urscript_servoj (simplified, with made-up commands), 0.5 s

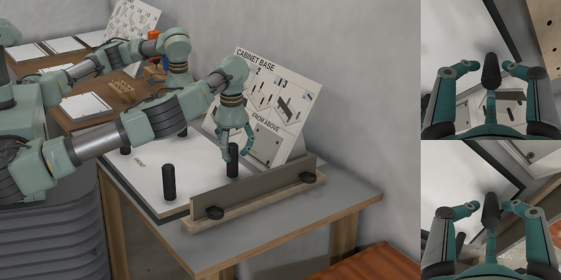R joints 107 3 -103 53 -106 111 -102, 602 -13 100, 0 0 -100, 42 -91 0, 46, tips 0 -31 147, 27 15 146, -27 16 147. L joints 94 46 -74 97 -137 137 105, 505 270 99, 0 0 -100, -26 97 -1, 46, tips 0 31 147, 26 -15 146, -27 -15 146. Torso joints 260. Base. Camera 286 -1339 858, 17 87 -47, 98 -20 -3
right: servoj([1.8656, 0.0466, -1.7930, 0.9290, -1.8447, 1.9321, -1.7806])
right: rq_move(172)
right: set_thumb([0.000, -0.031, 0.147])
right: set_index([0.027, 0.015, 0.146])
right: set_middle([-0.027, 0.016, 0.147])
left: servoj([1.6347, 0.8019, -1.2949, 1.6938, -2.3960, 2.3977, 1.8352])
left: rq_move(173)
left: set_thumb([0.000, 0.031, 0.147])
left: set_index([0.026, -0.015, 0.146])
left: set_middle([-0.027, -0.015, 0.146])
set_torso([0.260])
set_base([0.000, 0.000, 0.0000])

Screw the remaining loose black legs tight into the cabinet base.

right: servoj([1.8716, 0.0499, -1.8219, 0.9380, -1.8021, 1.8960, -2.6846])
right: rq_move(213)
right: set_thumb([0.000, -0.018, 0.147])
right: set_index([0.017, 0.009, 0.146])
right: set_middle([-0.017, 0.010, 0.147])
left: servoj([1.5784, 0.7942, -1.2203, 1.7002, -2.4876, 2.4734, 2.7035])
left: rq_move(213)
left: set_thumb([0.000, 0.018, 0.147])
left: set_index([0.017, -0.009, 0.147])
left: set_middle([-0.017, -0.009, 0.146])
set_torso([0.264])
set_base([0.000, 0.000, 0.0002])
